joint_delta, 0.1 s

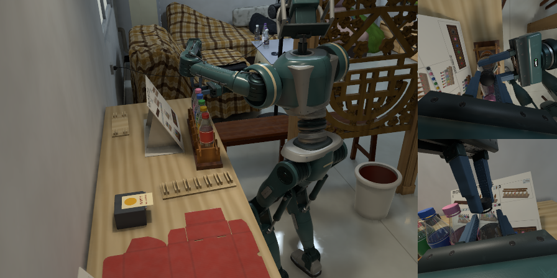R joints 45 1 -49 66 111 -31 104, 564 178 205, 28 96 1, 96 -28 0, 40. L joints 101 29 -98 72 100 -91 -5, 563 175 244, 1 0 -100, -73 -69 -1, 30. Torso joints 397. Base. Camera -1036 1232 971, 72 -50 -48, -59 -81 -4

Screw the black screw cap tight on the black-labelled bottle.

R500500499497500500502495 L491500516500486490232492 B500500500
